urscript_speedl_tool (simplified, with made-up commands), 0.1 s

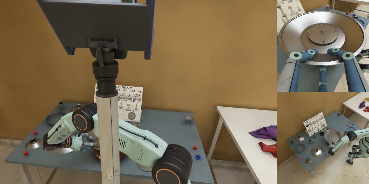R -251 786 783, 71 50 49, 28 43 -86, 30, tips 0 -23 146, 20 12 147, -20 12 147. Base. Camera 913, 2 47 88, 100 -4 0

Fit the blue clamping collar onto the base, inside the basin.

speedl(in_tool([0.006, 0.000, -0.019, 0.00, 0.00, 0.00]), a=5)
rq_move(201)
set_thumb([0.000, 0.000, 0.000])
set_index([0.000, 0.000, 0.000])
set_middle([0.000, 0.000, 0.000])
set_base([0.000, 0.000, 0.00])
